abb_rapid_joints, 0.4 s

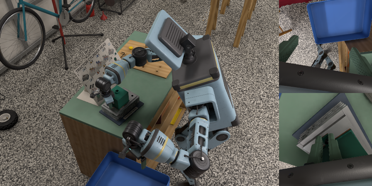R joints 116 -7 -98 47 97 -92 28, 571 32 101, -8 -10 -99, 45 -89 5, 13. L joints 96 87 -46 107 97 -114 65, 374 512 257, 0 0 -100, 70 -72 0, 110. Torso joints 425. Base. Camera 277 1221 1399, 6 -71 -70, -100 -5 -4
T_ROB_R: MoveAbsJ [116.0,-7.4,-98.3,47.3,97.1,-91.8,27.6], vmax, fine, tool0;
T_ROB_R: g_MoveTo 13.5;
T_ROB_L: MoveAbsJ [95.9,86.6,-46.1,106.6,96.5,-114.5,65.2], vmax, fine, tool0;
T_ROB_L: g_MoveTo 110.0;
Set_torso [425.4];
Set_base [0.0,0.0,0.0];

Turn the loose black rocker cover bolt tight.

T_ROB_R: MoveAbsJ [116.1,-7.3,-98.4,48.3,97.1,-91.5,-23.0], vmax, fine, tool0;
T_ROB_R: g_MoveTo 12.6;
